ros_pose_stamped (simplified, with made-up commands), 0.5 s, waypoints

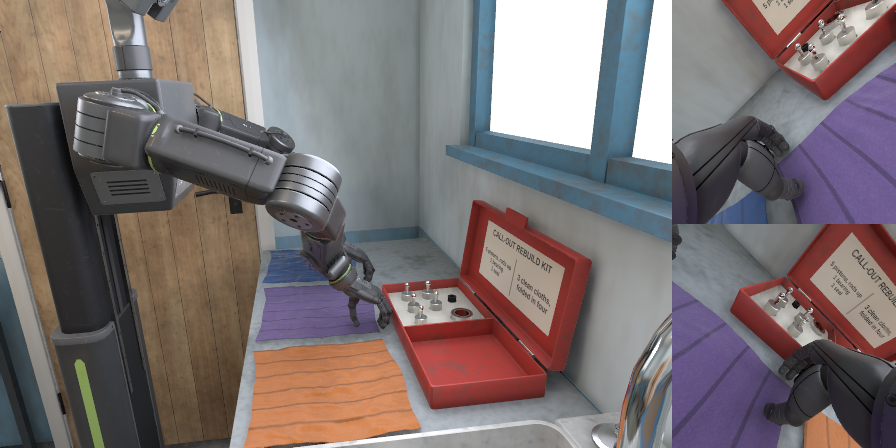R 481 -40 17, 0 0 -100, 100 0 0, 40, tips 13 13 104, 18 65 105, 3 66 105, -10 66 102, -23 68 92. L 486 181 17, 0 0 -100, -100 0 0, 40, tips 12 -13 105, 17 -65 105, 3 -66 105, -11 -67 102, -23 -68 92. Base. Camera 348 -926 514, 8 96 -28, 99 -9 -5
right_pose: {position: {x: 0.4815, y: -0.0398, z: 0.0175}, orientation: {x: 0.706, y: 0.708, z: 0.000, w: 0.001}}
right_gripper: {position: 0.0403}
right_thumb: {thumb_x: 0.0128, thumb_y: 0.0129, thumb_z: 0.1040}
right_index: {index_x: 0.0176, index_y: 0.0655, index_z: 0.1051}
right_middle: {middle_x: 0.0034, middle_y: 0.0660, middle_z: 0.1049}
right_ring: {ring_x: -0.0104, ring_y: 0.0664, ring_z: 0.1023}
right_little: {little_x: -0.0229, little_y: 0.0679, little_z: 0.0919}
left_pose: {position: {x: 0.4857, y: 0.1808, z: 0.0173}, orientation: {x: -0.707, y: 0.707, z: -0.001, w: 0.000}}
left_gripper: {position: 0.0397}
left_thumb: {thumb_x: 0.0125, thumb_y: -0.0132, thumb_z: 0.1047}
left_index: {index_x: 0.0174, index_y: -0.0655, index_z: 0.1052}
left_middle: {middle_x: 0.0035, middle_y: -0.0656, middle_z: 0.1053}
left_ring: {ring_x: -0.0106, ring_y: -0.0666, ring_z: 0.1024}
left_little: {little_x: -0.0230, little_y: -0.0681, little_z: 0.0919}
base: {forward: 0.0000, left: 0.0000, turn_left: 0.000}

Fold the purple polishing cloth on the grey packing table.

right_pose: {position: {x: 0.4797, y: -0.0402, z: 0.0117}, orientation: {x: 0.707, y: 0.708, z: 0.000, w: 0.001}}
right_gripper: {position: 0.0359}
right_thumb: {thumb_x: 0.0128, thumb_y: 0.0164, thumb_z: 0.1040}
right_index: {index_x: 0.0176, index_y: 0.0635, index_z: 0.1051}
right_middle: {middle_x: 0.0034, middle_y: 0.0651, middle_z: 0.1049}
right_ring: {ring_x: -0.0104, ring_y: 0.0619, ring_z: 0.1023}
right_little: {little_x: -0.0229, little_y: 0.0639, little_z: 0.0919}
left_pose: {position: {x: 0.4839, y: 0.1811, z: 0.0122}, orientation: {x: -0.707, y: 0.707, z: -0.001, w: 0.001}}
left_gripper: {position: 0.0345}
left_thumb: {thumb_x: 0.0126, thumb_y: -0.0177, thumb_z: 0.1042}
left_index: {index_x: 0.0174, index_y: -0.0630, index_z: 0.1052}
left_middle: {middle_x: 0.0035, middle_y: -0.0636, middle_z: 0.1053}
left_ring: {ring_x: -0.0106, ring_y: -0.0616, ring_z: 0.1024}
left_little: {little_x: -0.0230, little_y: -0.0641, little_z: 0.0919}
base: {forward: 0.0001, left: -0.0001, turn_left: 0.000}
